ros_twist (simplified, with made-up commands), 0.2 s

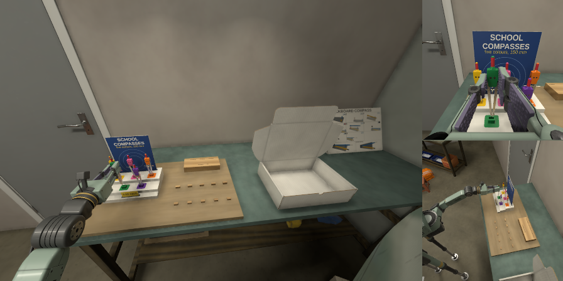R 804 66 186, 90 -42 -7, -43 -91 1, 19. Base. Camera 233 -47 568, 73 -45 -51, -52 -85 0

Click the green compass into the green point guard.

twist: {linear: {x: 0.013, y: -0.006, z: -0.015}, angular: {x: 0.02, y: -0.03, z: -0.01}}
gripper: {position: 0.000}
cmd_vel: {linear: {x: 0.000, y: 0.000}, angular: {z: 0.00}}
